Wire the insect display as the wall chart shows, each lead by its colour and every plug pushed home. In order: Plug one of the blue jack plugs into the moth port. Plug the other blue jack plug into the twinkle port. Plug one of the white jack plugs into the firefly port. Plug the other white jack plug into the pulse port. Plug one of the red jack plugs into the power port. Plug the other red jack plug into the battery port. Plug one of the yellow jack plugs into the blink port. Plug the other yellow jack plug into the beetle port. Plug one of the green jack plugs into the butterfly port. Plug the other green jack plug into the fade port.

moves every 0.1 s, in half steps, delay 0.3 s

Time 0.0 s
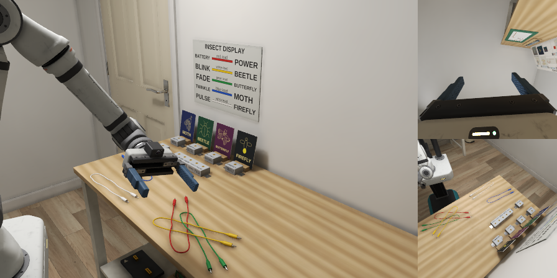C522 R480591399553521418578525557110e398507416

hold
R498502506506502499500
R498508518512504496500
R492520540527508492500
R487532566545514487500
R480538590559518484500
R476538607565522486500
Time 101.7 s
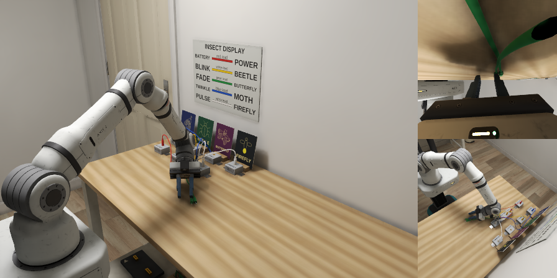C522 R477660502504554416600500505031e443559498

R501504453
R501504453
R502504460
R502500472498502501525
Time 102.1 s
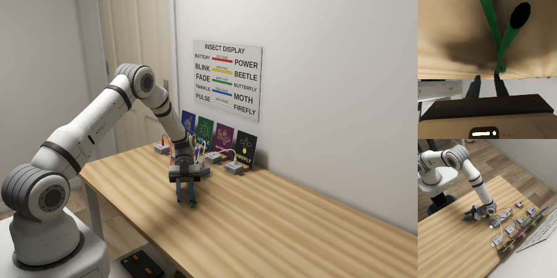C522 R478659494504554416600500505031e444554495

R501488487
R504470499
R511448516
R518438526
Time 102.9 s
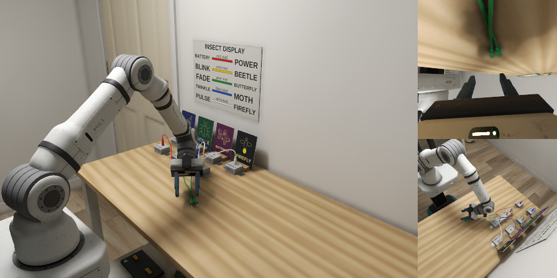C522 R481649491503554416600500504055e444547490

hold
hold
hold
R494508509500498500475
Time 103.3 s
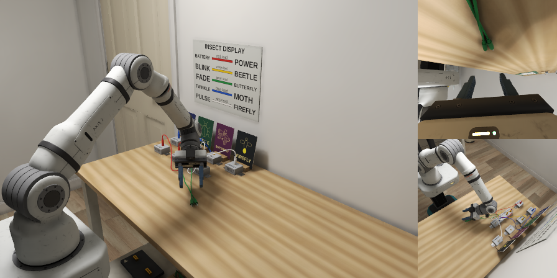C522 R484644494503554416600500504055e444546489

R488520521
R480538538500498500500
R476552546500496500500
R478558535
R485556517
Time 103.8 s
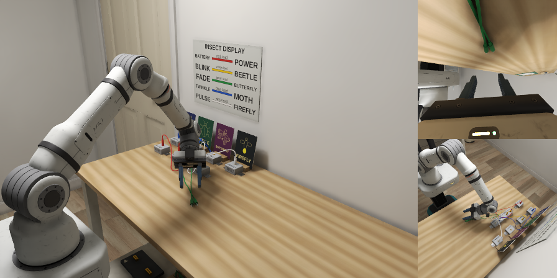C522 R482645496504554416600500505044e444548490

R493540505501500502500
R498524497
R500508490
R502502479
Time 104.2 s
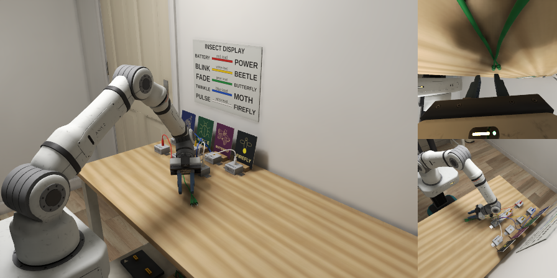C522 R478656503506554416600500507030e443557497

R503500469
R502500460
R502500457
R501498456
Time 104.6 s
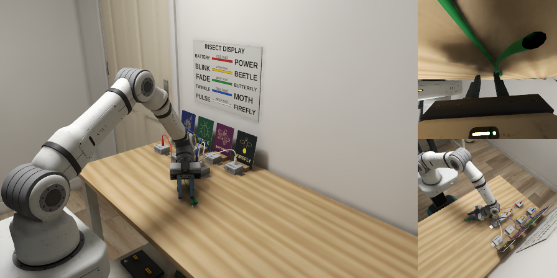C522 R478660501505554416600501507030e443558497

R503500454
R504498456
R502500464
R500498476500500500525
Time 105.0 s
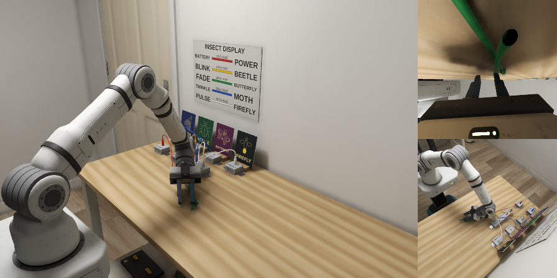C522 R479660492505554416600501507030e445554494

R501486487
R503470501
R511448516
R519438528
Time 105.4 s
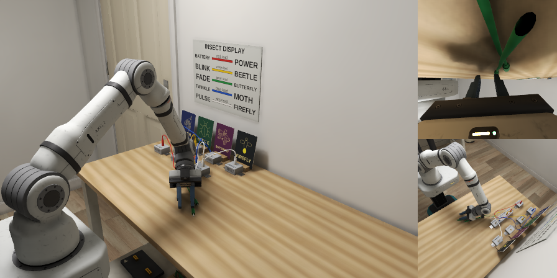C522 R479659486505554416600501507031e446550491

R523444530
R521456524
R513474515
R507486507
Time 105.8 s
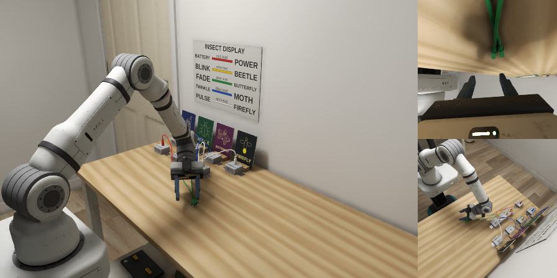C522 R481650488505554416600501507055e445546489

hold
R501498502
hold
hold
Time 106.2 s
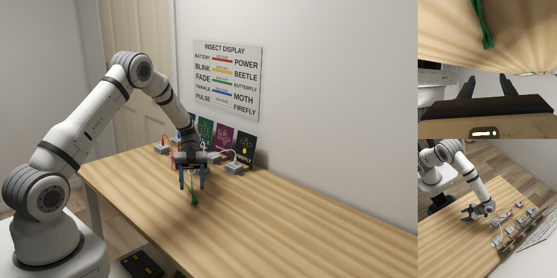C522 R484644491505554416600501507055e444545488

R499488498502502499540
R499474498504506499500
R497460502514518500500
R493452505526532499500
R492446506534542496500
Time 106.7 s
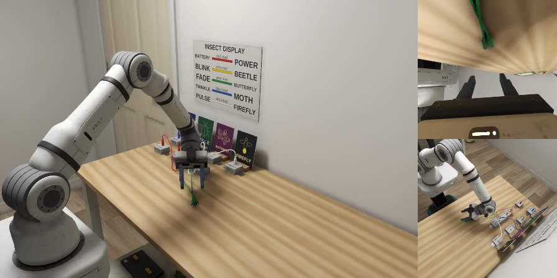C522 R485643492505554416600501506055e444544487

R492444506537546494500
R494444509539548490500
R498442508538548488500
R503438505529538490500
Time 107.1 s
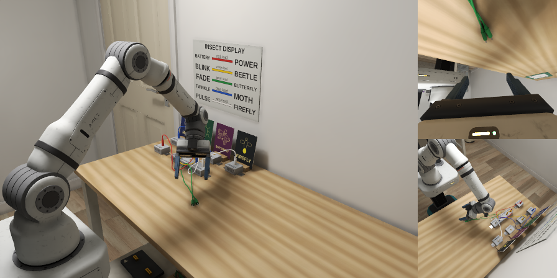C522 R483634492490567426599500487091e444536479

R507438503519526492500
R510458500509512496500
R510478498
R508494497
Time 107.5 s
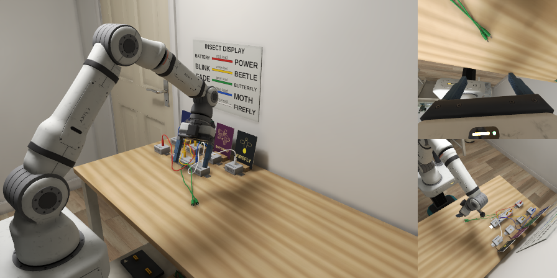C522 R483622494476584451590500457095e441524465

hold
hold
R500510507498498501460
R499522516494494502500
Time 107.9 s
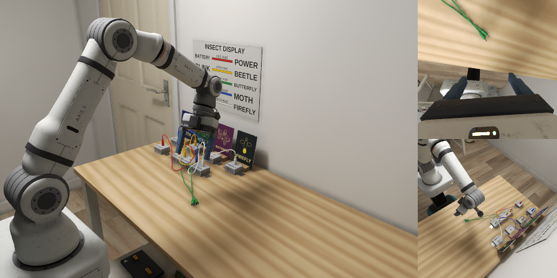C522 R485616494475586456588500452095e440522462

R498536521485480506500
R497544524474466511500
R498550528466456514500
R500550529460452513500
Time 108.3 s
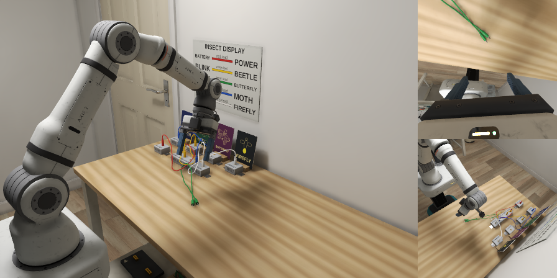C522 R485618495476585454589500453089e441523464

R502550528459452507500
R503550525461454503500
R502554520472466502500
R502554513484480501500
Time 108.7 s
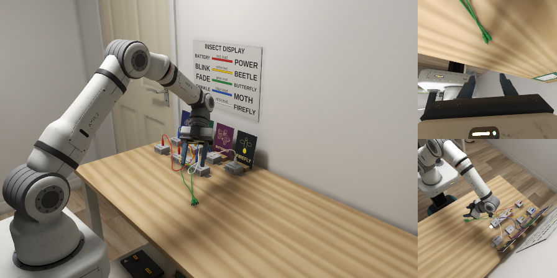C522 R485628501485571431598501480055e444536479

R501540504
R499520498499498498500
R498506497
hold
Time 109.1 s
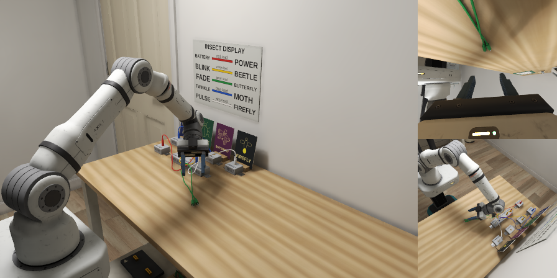C522 R485638505503554416600501504055e443549492

hold
R498508490
R490520475
R482534456
R477546445
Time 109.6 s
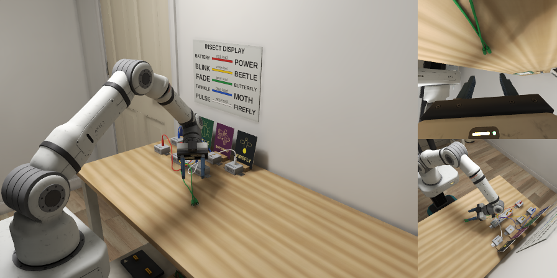C522 R485641505504554416600501505055e444551493

R477556443
R480560450
R487554470
R494546487501498502500
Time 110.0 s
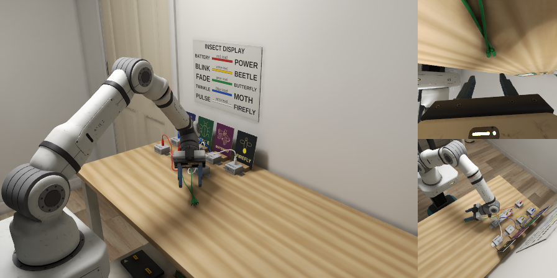C522 R482648497504554416600501505055e444549492

R496530498
R498516501500500500500
R504504502
R511502505
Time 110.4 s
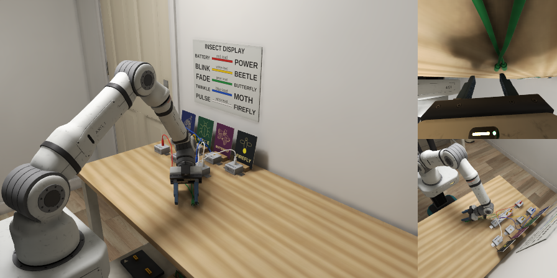C522 R479659490504554416600501505055e446552493

R517500510
R519500514
R520500515
R519500516
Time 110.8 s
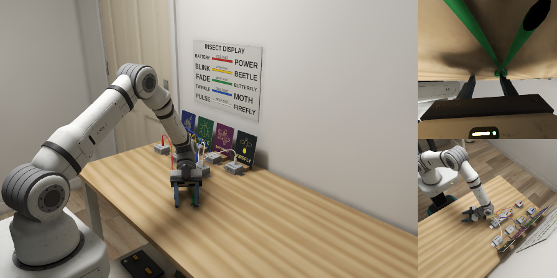C522 R480661491504554416600501505055e446554494

R513500515
R508500512
R505502507
hold
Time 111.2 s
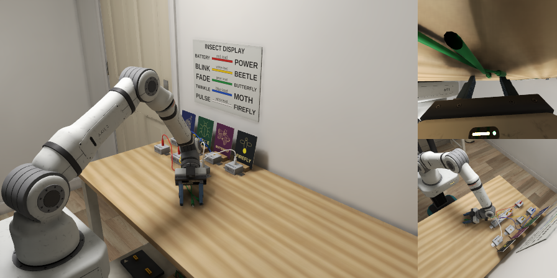C522 R484661494504554416600501505055e448557494

hold
R499502506501500502467
R500504510
R500504514
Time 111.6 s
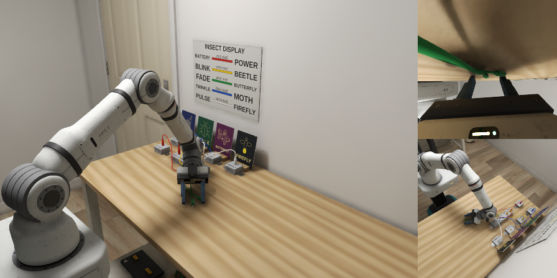C522 R485661495504554416600501505055e448558495

R499506516
R498504511501498502460
R498504504501498502463
R498504501
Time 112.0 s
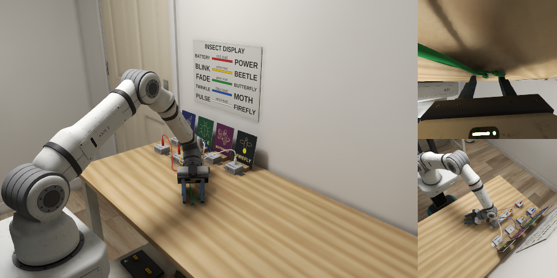C522 R485661497504554416600501505046e448559495

hold
hold
hold
hold
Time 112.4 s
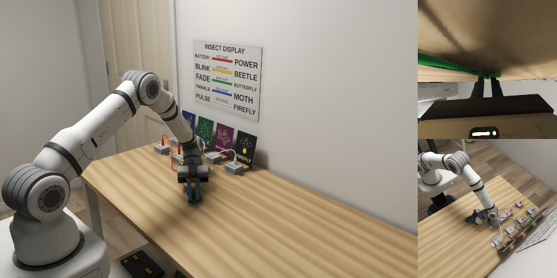C522 R485661498505554416600501506011e448560496

hold
hold
hold
hold
